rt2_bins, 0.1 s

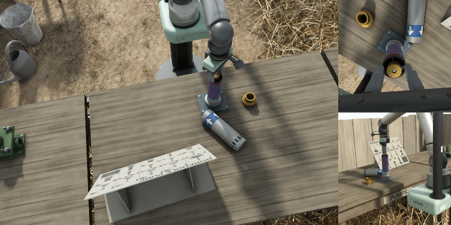R 520 34 218, 0 0 -100, 63 -78 0, 40. Base. Camera 1102 -170 1124, -45 1 -89, 17 98 -8

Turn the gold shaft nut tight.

0 128 128 128 128 128 144 161 128 128 128
